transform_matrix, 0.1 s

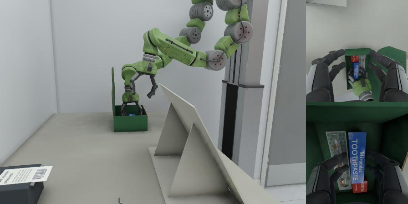R 531 15 31, -6 -1 -100, -100 -1 6, 46, tips 19 -31 147, 18 31 147, -18 31 147, -18 -30 147. L 495 212 199, 21 0 -98, 98 0 21, 59, tips 18 37 147, 18 -37 147, -18 -37 147, -18 37 146. Base. Camera 594 1236 364, -14 -97 -20, -99 14 1
right matrix: 0.008 -0.998 -0.061 0.531 -1.000 -0.008 -0.007 0.015 0.006 0.061 -0.998 0.031; gripper: 0.046; thumb: 0.019 -0.031 0.147; index: 0.018 0.031 0.147; middle: -0.018 0.031 0.147; ring: -0.018 -0.030 0.147
left matrix: 0.002 0.979 0.206 0.495 1.000 -0.002 0.002 0.212 0.002 0.206 -0.979 0.199; gripper: 0.059; thumb: 0.018 0.037 0.147; index: 0.018 -0.037 0.147; middle: -0.018 -0.037 0.147; ring: -0.018 0.037 0.146
base: 0.000 0.000 0.000

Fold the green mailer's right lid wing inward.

right matrix: 0.008 -0.998 -0.061 0.532 -1.000 -0.008 -0.007 0.015 0.006 0.061 -0.998 0.050; index: 0.018 0.032 0.147; ring: -0.018 -0.031 0.147
left matrix: 0.002 0.979 0.206 0.495 1.000 -0.003 0.002 0.212 0.003 0.206 -0.979 0.199; index: 0.018 -0.038 0.147; ring: -0.018 0.038 0.146
